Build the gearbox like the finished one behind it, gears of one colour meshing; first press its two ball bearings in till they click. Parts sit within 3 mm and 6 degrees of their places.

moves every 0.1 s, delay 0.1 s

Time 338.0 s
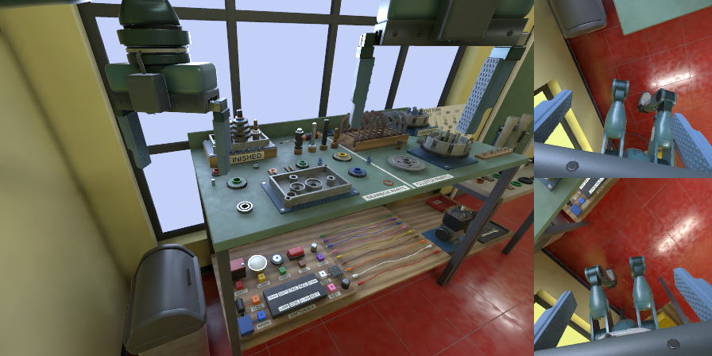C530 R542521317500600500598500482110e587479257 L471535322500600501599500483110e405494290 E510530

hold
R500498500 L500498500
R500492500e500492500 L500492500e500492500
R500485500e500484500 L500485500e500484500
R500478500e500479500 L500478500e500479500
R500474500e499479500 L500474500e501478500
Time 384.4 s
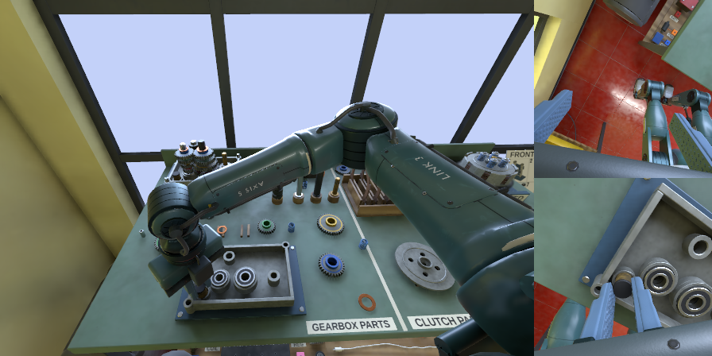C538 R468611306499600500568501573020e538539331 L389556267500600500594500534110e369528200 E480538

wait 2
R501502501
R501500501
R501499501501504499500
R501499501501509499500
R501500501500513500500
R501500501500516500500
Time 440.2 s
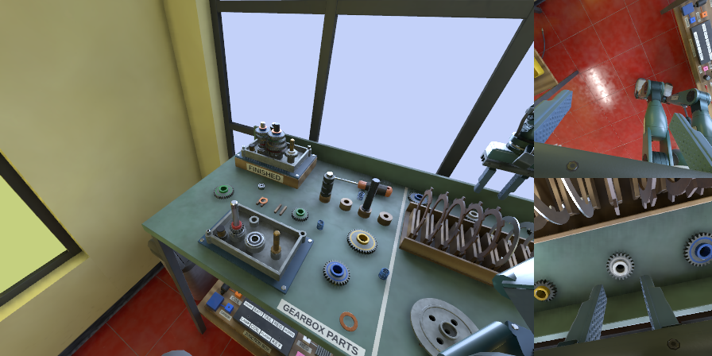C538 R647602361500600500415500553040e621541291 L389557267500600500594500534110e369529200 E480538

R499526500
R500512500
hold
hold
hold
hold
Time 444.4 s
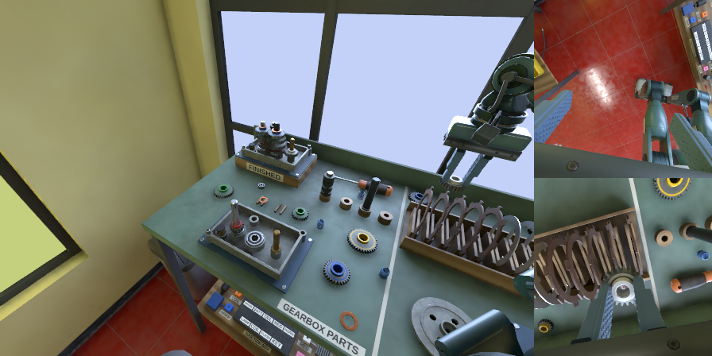C538 R601577348501600500417500556024e626539278 L389556267500600500594500534110e369529200 E480538

R445503484
R446504484499501501500
R446507484499501501500
R447509485
R447509485500501500500
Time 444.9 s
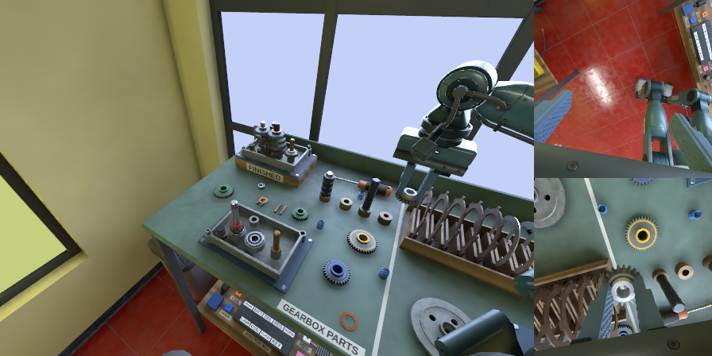C538 R573580339500600500418500557024e624539284 L389556267500600500594500534110e369529200 E480538

R447509484499502500500e485496528 Le500501500
R447510484
R448509485500501501500
R448510484500501501500
R449509485
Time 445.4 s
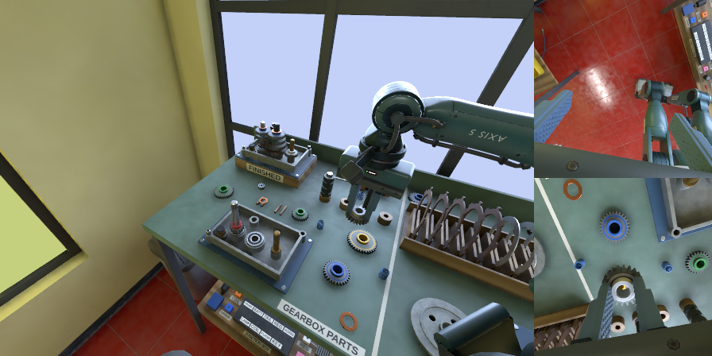C538 R545585331500600500419500559024e615538300 L389556267500600500594500534110e369529200 E480538

R448510485500501500500
R450509486500502500500
R460507488
R472505491
R485502495
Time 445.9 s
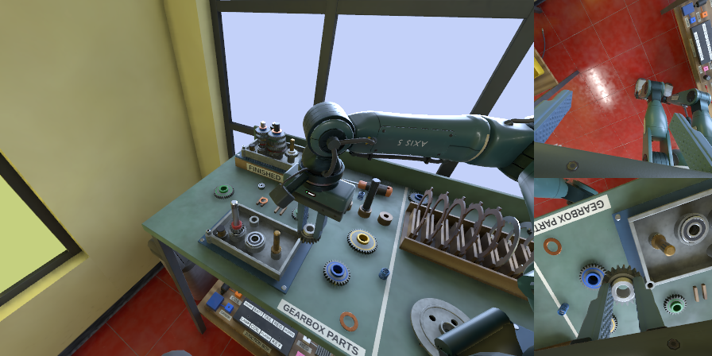C538 R521590324500600500421500561024e597539318 L389556267500600500594500534110e370529200 E480538

hold
hold
hold
hold
R492501506e494496504
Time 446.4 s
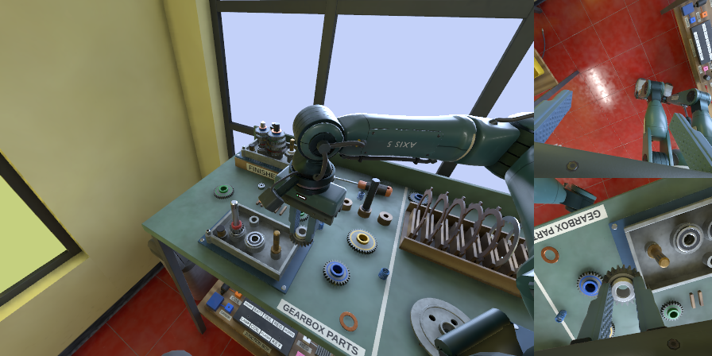C538 R518590323500600500421500561024e593539320 L389556267500600500594500534110e369529200 E480538

R484501511
R479501513
R478501513
R481503512
R486505509
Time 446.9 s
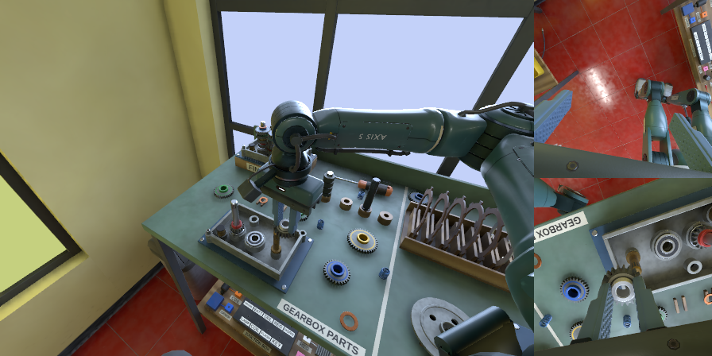C538 R509590329500600500421500561024e585538325 L389556267500600500594500534110e369529200 E480538

R492507505
R497509502
R500510501
R500511500
R500515500
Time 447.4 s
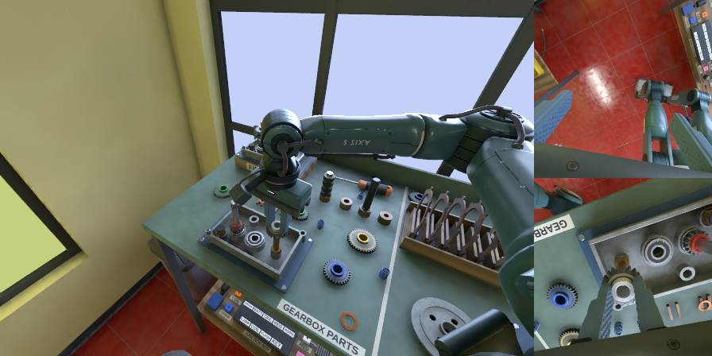C538 R506595331500600500421500561024e581540326 L389556267500600500594500534110e369529200 E480538

R500521500
R500525500
R500526500
R500521500
R500513501
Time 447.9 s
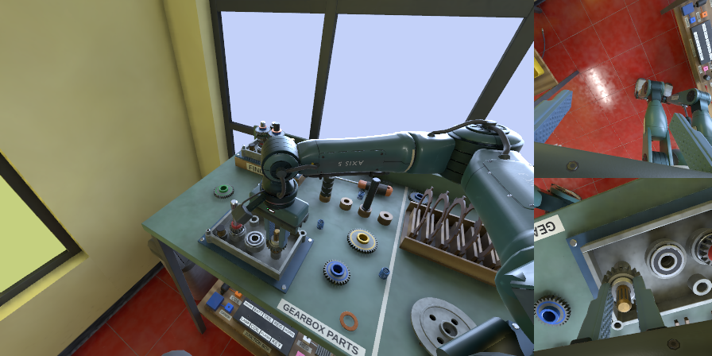C538 R506607331500600500421500561024e581545326 L389556267500600500594500534110e369529200 E480538

R500506501
hold
hold
hold
R500499501500501500511
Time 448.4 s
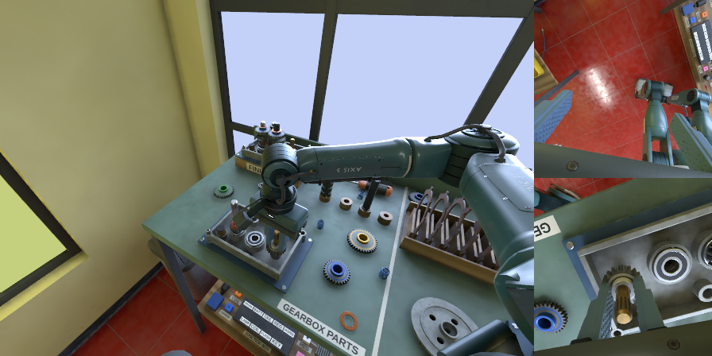C538 R506609331500600500421500561024e581547326 L389556267500600500594500534110e369529200 E480538

hold
hold
hold
R501494500
R501482500
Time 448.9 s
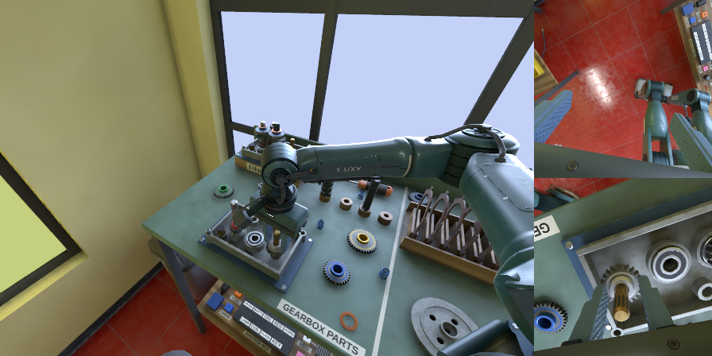C538 R506609331500600500421500561035e581547326 L389556267500600500594500534110e369529200 E480538

R502469501
R506458503
R517460508500499500500e516481495
R532474517500498500500e527487487
R543488523500498500500e536494481
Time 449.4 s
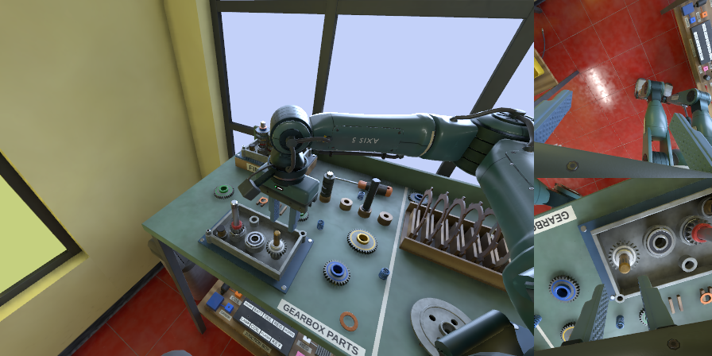C538 R511593334500600500420500561035e585541325 L389557267500600500594500534110e370529200 E480538

R547494526500498500500e535498479
R547495526500498500500e532497478
R546495525500498500500e528498479
R546495525500498500500
R547495526500498499500
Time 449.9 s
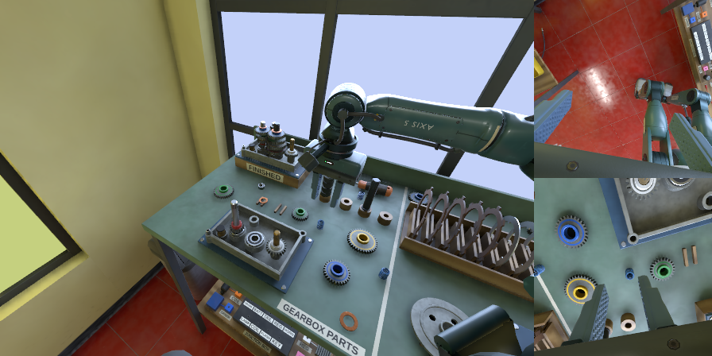C538 R536589347499600500418499558035e602538314 L389556267500600500594500534110e369529200 E480538

R547496526500498499500
R546495526501498500500
R546495525501498500500
R546495525500498500500
R540496522500498499500
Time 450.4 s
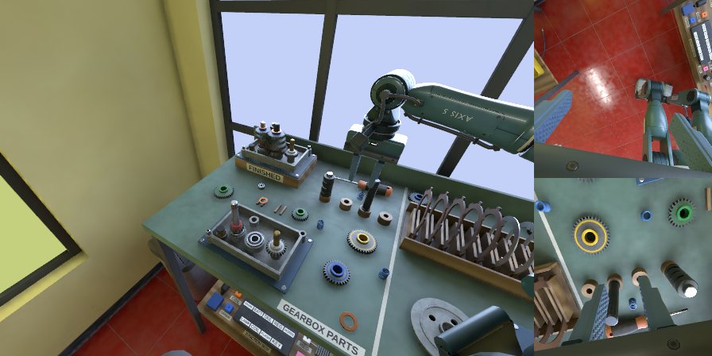C538 R561586360499600500416499555035e611539305 L389556267500600500594500534110e369529200 E480538

R531497517500498499500
R518498511
R508499505
hold
hold
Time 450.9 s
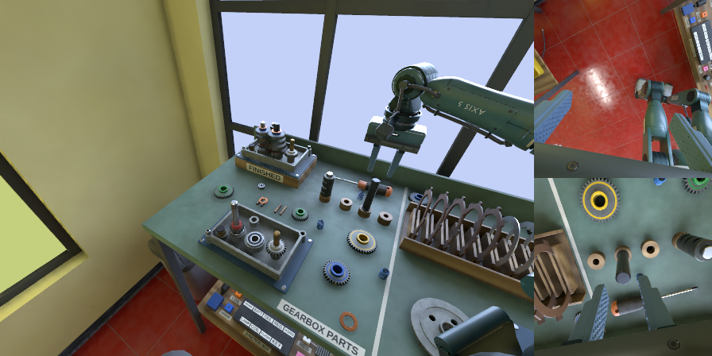C538 R573585367500600500415500553035e612539304 L389556267500600500594500534110e369529200 E480538

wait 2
R499509500
R499518500
R499522500
R499521500
R500516500
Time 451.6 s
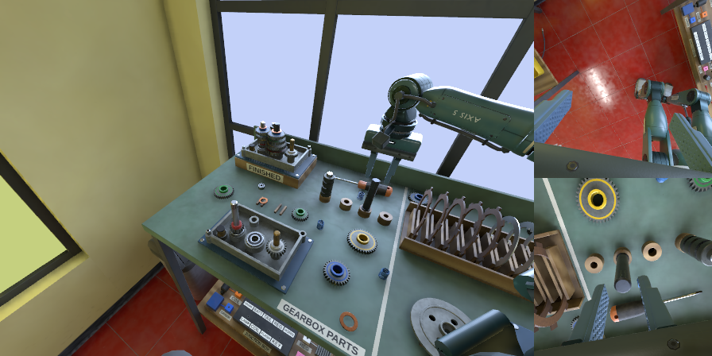C538 R572591367500600500415500553035e612540303 L389556267500600500594500534110e369529200 E480538

R500511500
R500505500
R500502500
hold
R500500500500500500465
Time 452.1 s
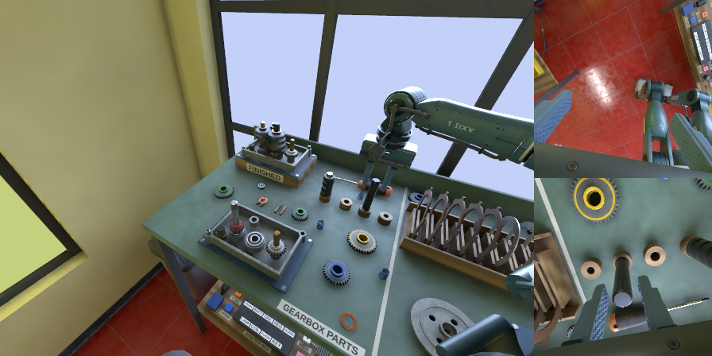C538 R572596367500600500415500553035e613541303 L389556267500600500594500534110e369529200 E480538

hold
hold
hold
hold
hold
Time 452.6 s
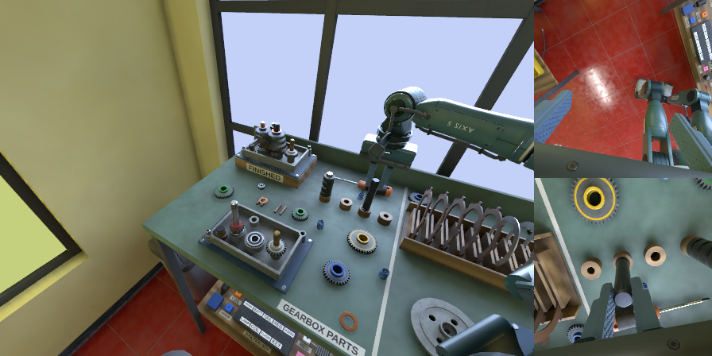C538 R572596367500600500415500553019e613541303 L389556267500600500594500534110e369529200 E480538

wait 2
R500487500
R498473499
R487463493501499500500e498490501
R474464487501498500500e496489504
R462471481500496500500e493492508
R455480477499496500500e489495512
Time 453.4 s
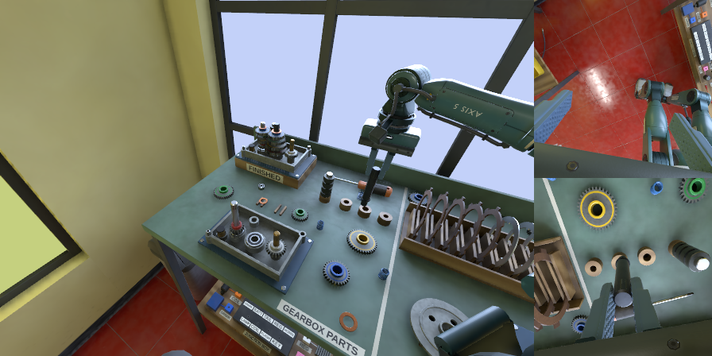C538 R567584364500600501414500552019e612538304 L389557267500600500594500534110e369529200 E480538

R451485476500496500500e486493514
R451486476500496500500
R451486476500495500500
R451486476500495501500
R451487476500496501500
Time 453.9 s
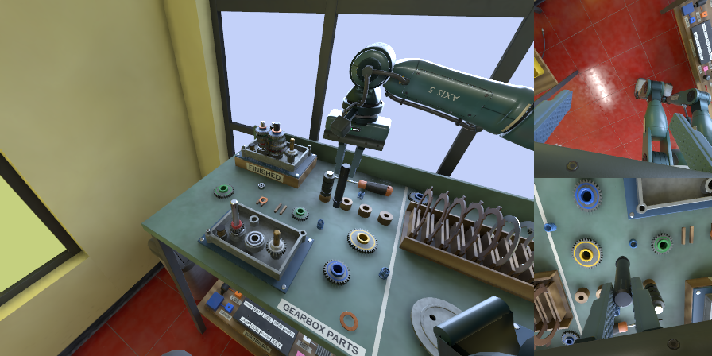C538 R541574352500600500410500545019e604534312 L389556267500600500594500534110e369529200 E480538

R451487476500496500500
R451487476500496500500
R451489476500496500500
R451493476500496500500
R452496477500496500500
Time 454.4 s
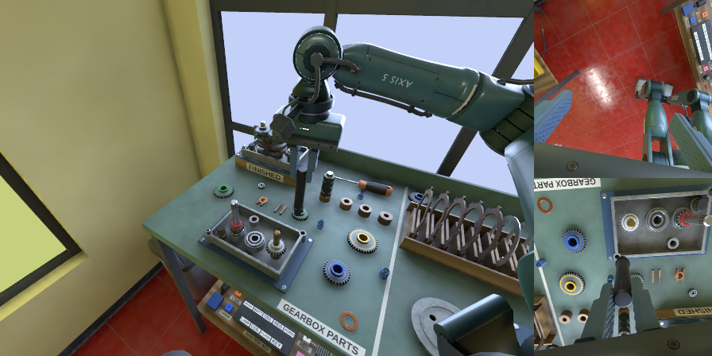C538 R515568339500600500407500538019e587530323 L389556267500600500594500534110e369529200 E480538

R461499481500496500500
R472501487e475495507
R486501493e488496503
R496500498500499501500e498497500
R500499500
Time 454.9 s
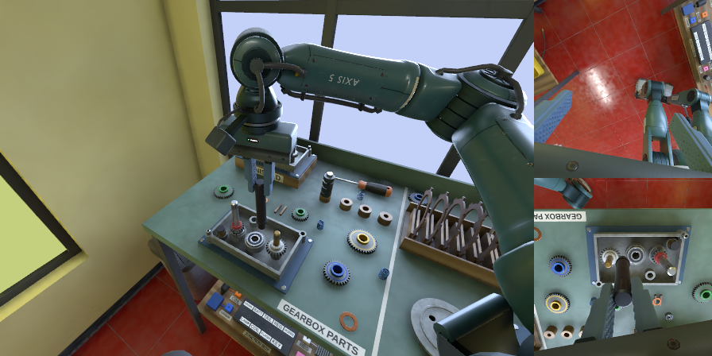C538 R497568331500600500406500533019e571527328 L389557267500600500594500534110e369529200 E480538

hold
hold
B501502494
B503504483
B505507471
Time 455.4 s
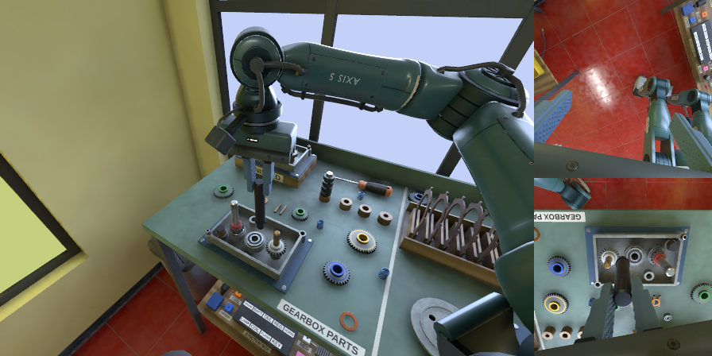C538 R497568331500600500405499532019e571527328 L389556267500600500594500534110e369529200 E480538

B507510459
B508513449
B510515440
B511516433
B512517427
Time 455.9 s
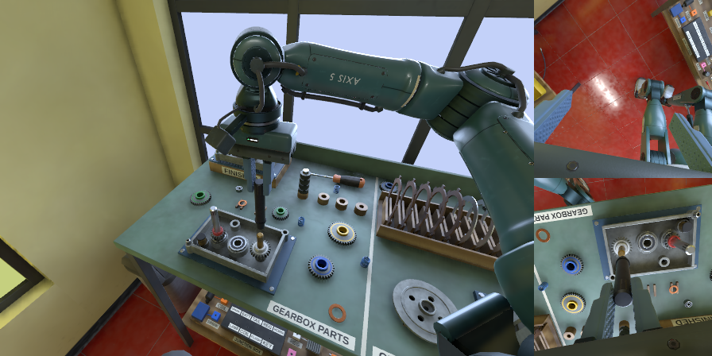C538 R497568331500600500405499532019e571527328 L389556267500600500594500534110e369529200 E480538

B513518423
B514519421
B514519421
B513519423
B512518427
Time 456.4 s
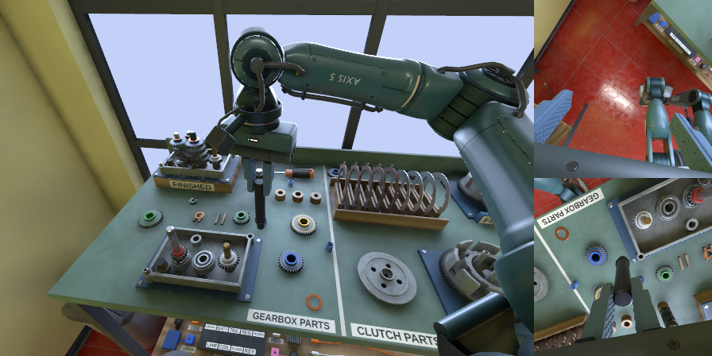C538 R497568331500600500405499532019e572527328 L389556267500600500594500534110e369529200 E480538

B512516432
B511514440
B509512449
B506510459
B504507470
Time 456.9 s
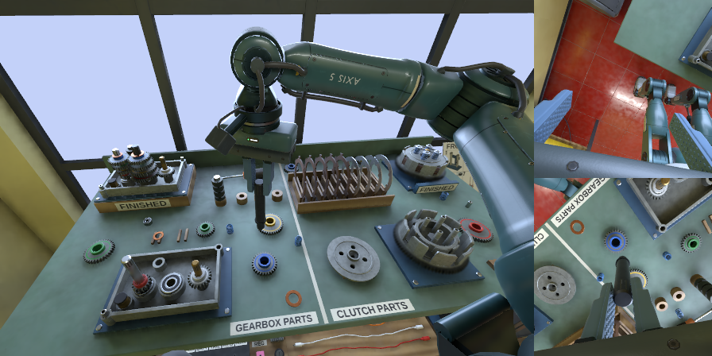C538 R497568331500600500405499532019e572527328 L389556267500600500594500534110e369529200 E480538

B503504482
hold
hold
hold
hold
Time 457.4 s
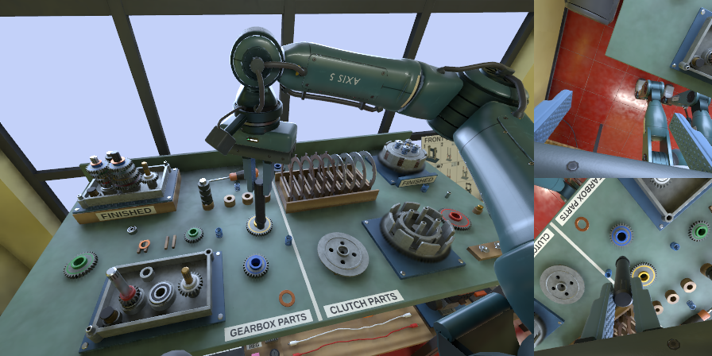C538 R497568331500600500405500532019e571527328 L389556267500600500594500534110e369529200 E480538

hold
R489499495
R477498488
R464498482
R456498478
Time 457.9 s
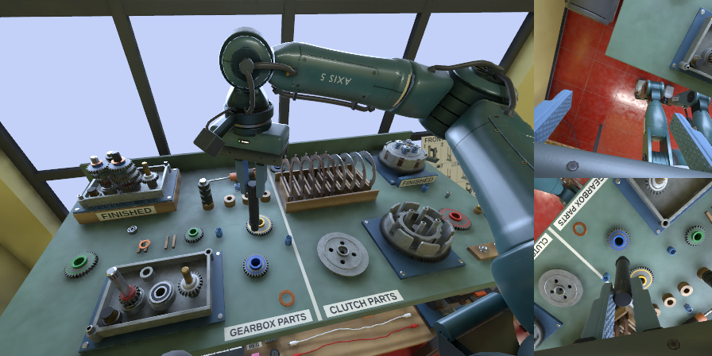C538 R493568328500600500405500532019e567526329 L389556267500600500594500534110e369529200 E480538

R452498476
R452498476
R452498476
R452498476500500500500
R452500476
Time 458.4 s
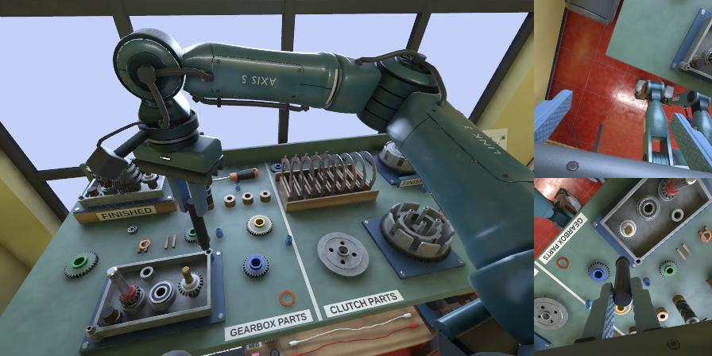C538 R468567316500600500405500532019e541523329 L389556267500600500594500534110e369529200 E480538

R455506478
R467522484
R481536491
R492537497
R498528499
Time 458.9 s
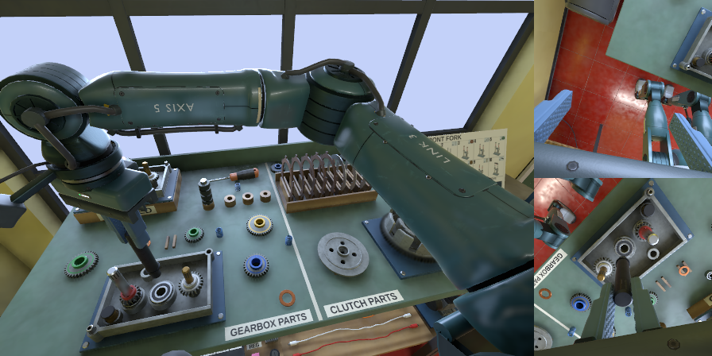C538 R448576307500600500405500532019e522526324 L389556267500600500594500534110e370529200 E480538

R500514500
R501504500
hold
hold
R500503500499501500500
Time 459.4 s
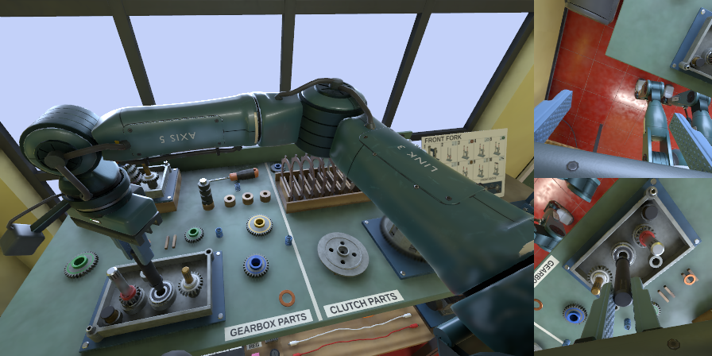C538 R448584306500600500405500532019e521530324 L389556267500600500594500534110e369529200 E480538

R499507499
R499509500
R500508500
R500507500
R500508500
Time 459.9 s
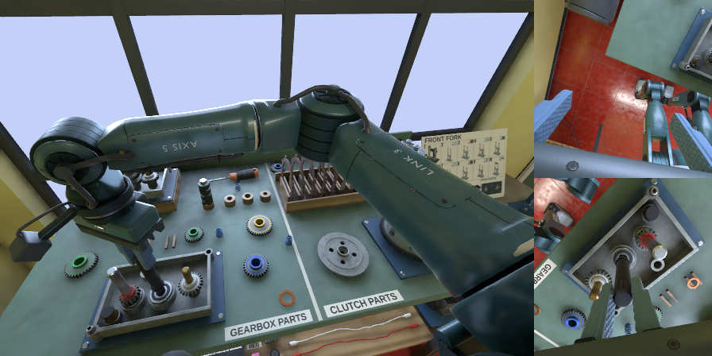C538 R448588306500600499406500533019e521532325 L389556267500600500594500534110e369529200 E480538

R500508500
R501508500
R501507500
R500507500501500499500
R500504500
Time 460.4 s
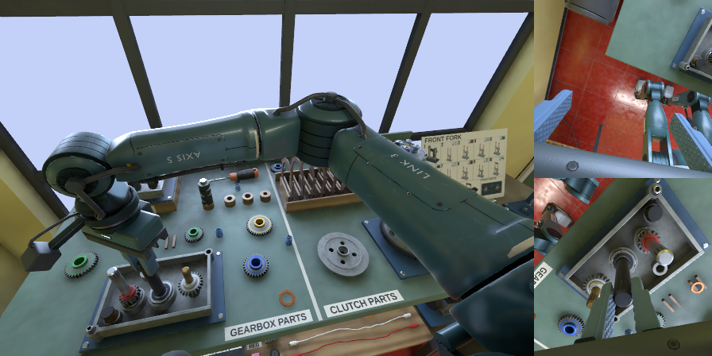C538 R448592306500600499406500533019e521534325 L389556267500600500594500534110e369529200 E480538

hold
R501500501500500500500
hold
hold
hold
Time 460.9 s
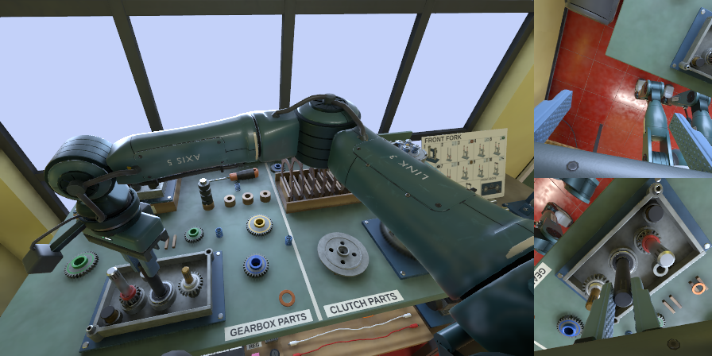C538 R448593306500600499406500533019e521535325 L389556267500600500594500534110e369529200 E480538

R500501500501500500510
hold
R500501500500500499500
hold
R500494500
R500483500
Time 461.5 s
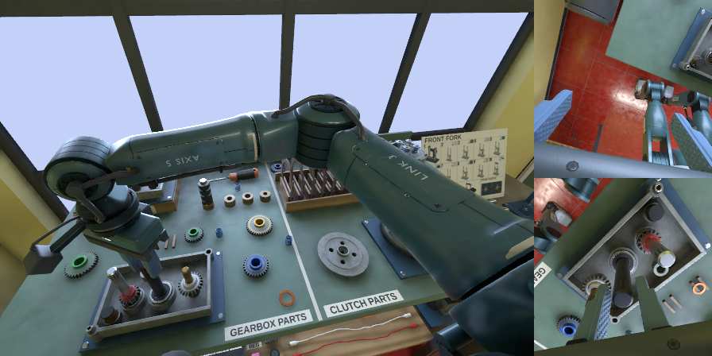C538 R448593306500600500406500533029e520535325 L389556267500600500594500534110e369529200 E480538

R504475501500500500514
R512473503
R526480507
R540491512
R550501515500500500500
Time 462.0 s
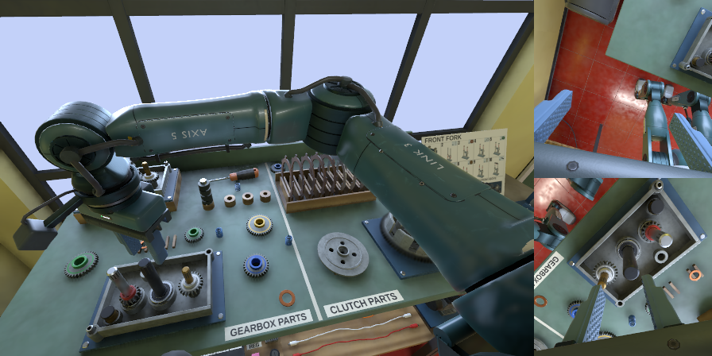C538 R453582308500600500406500533043e526529326 L389556267500600500594500534110e369529200 E480538

R553505515
R553506515
R553506515
R553506515
R554506515
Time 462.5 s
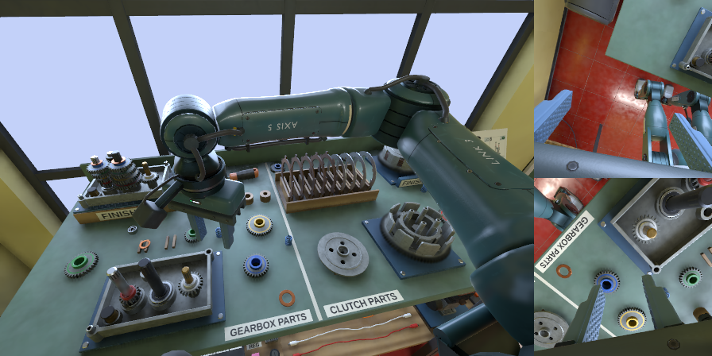C538 R480584316500600500406500533043e554531331 L389556267500600500594500534110e369529200 E480538

R554505515
R553505515
R552505515
R552506515
R552506515e549503473
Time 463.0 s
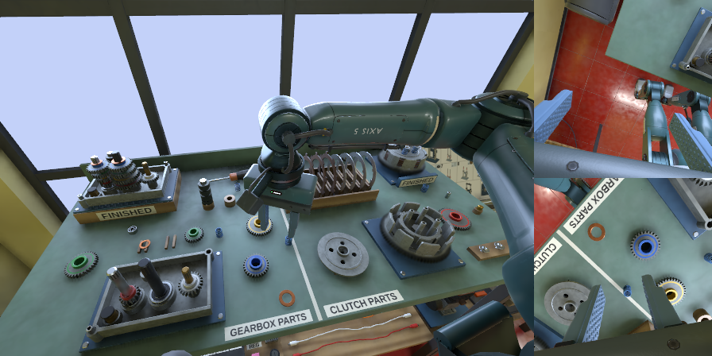C538 R509587324500600500406500533043e584535325 L389556267500600500594500534110e369529200 E480538

R553505515
R552504515
R553505515
R553506516500500500500
R553506516
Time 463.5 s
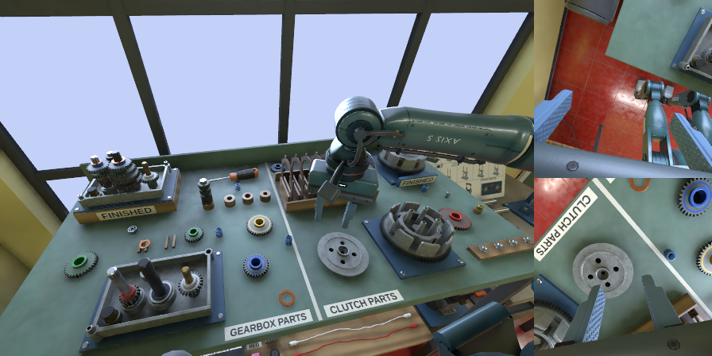C538 R537590331500600500405500533043e608537308 L389556267500600500594500534110e369529200 E480538

R552505516
R552505515
R552505515
R553505515
R553505516
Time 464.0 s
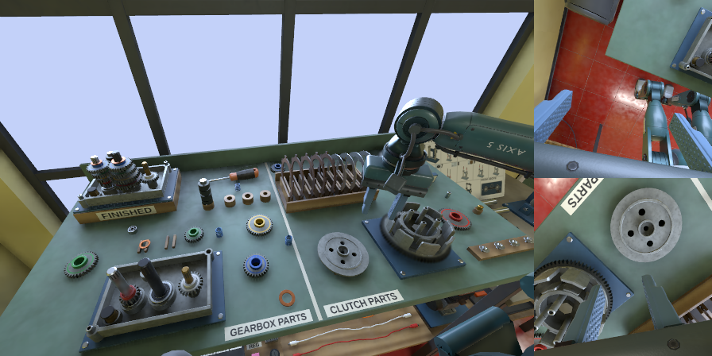C538 R565593339500600500405500533043e622540290 L389556267500600500594500534110e369529200 E480538

R552505516
R552506516
R553505515
R553505515
R552506516
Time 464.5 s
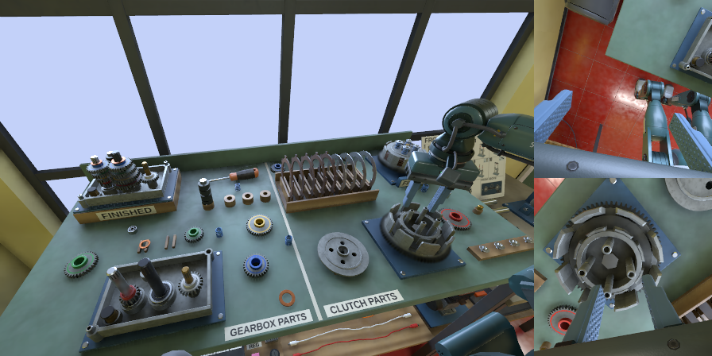C538 R594595347500600500406500533043e626540280 L389556267500600500594500534110e369529200 E480538

R552509516
R551513515
R549518515
R546524514500500500500
R539524512
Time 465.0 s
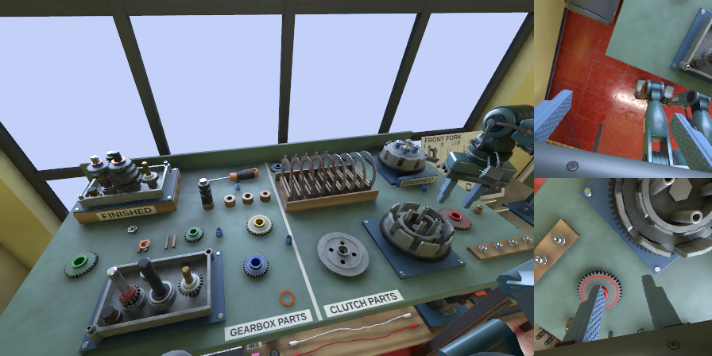C538 R621601355500600499406500533043e626540280 L389556267500600500594500534110e369529200 E480538

R529520509
R517513507
R507506503
hold
R500500500
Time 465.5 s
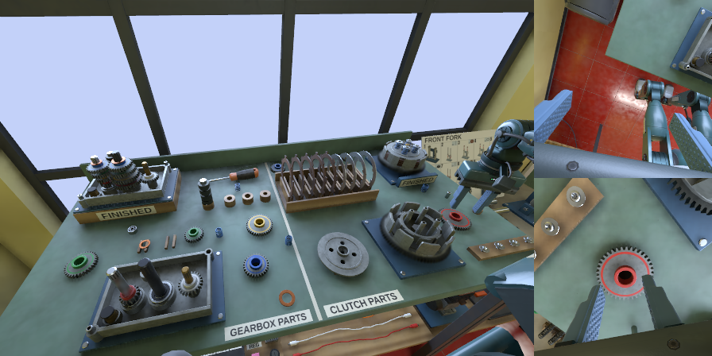C538 R635610359500600499405500533043e623541286 L389556267500600500594500534110e369529200 E480538

hold
hold
hold
R499507501
R499515502
R499518502
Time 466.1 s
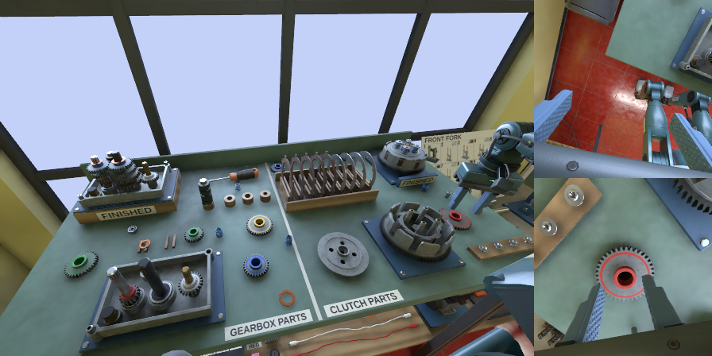C538 R635612359500600499405500533043e623541286 L389556267500600500594500534110e369529200 E480538

R499517502501500500500
R499513501
R500509500
hold
hold
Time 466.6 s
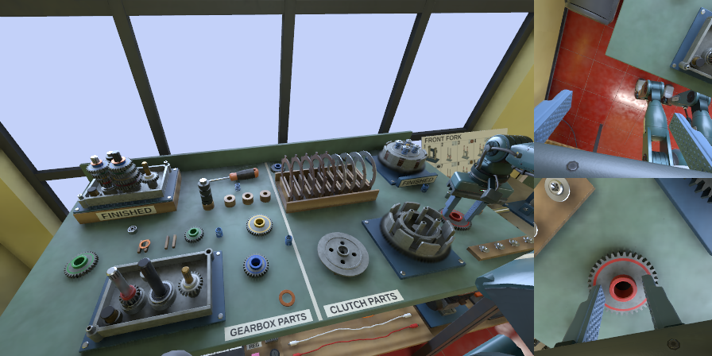C538 R634619360500600500405500533043e622543288 L389556267500600500594500534110e369529200 E480538

R500500500500500500460
R500500500500500500460
R500500500500500500460
R500500500500500500467
hold
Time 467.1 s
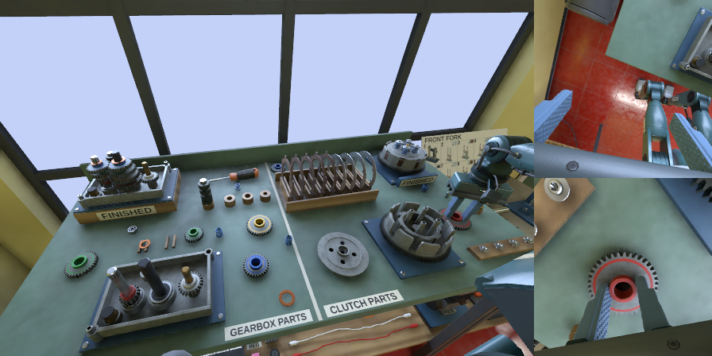C538 R634619360500600500405500533029e622543288 L389556267500600500594500534110e369529200 E480538

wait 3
R500487500
R498474499
R491460497500498500500
R482454495500495500500
R470458492500492500500
